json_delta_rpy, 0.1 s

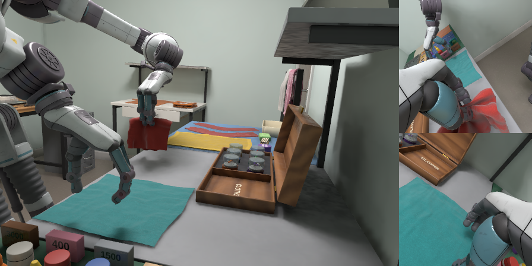R 433 -330 856, 0 0 -100, 99 -15 0, 75, tips 21 11 153, 30 105 155, 6 106 155. L 443 74 927, 0 0 -100, 20 98 0, 0, tips 22 -48 152, 30 -69 154, 5 -67 154. Camera 648 -844 1096, -3 98 -22, 100 5 6

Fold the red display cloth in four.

{}
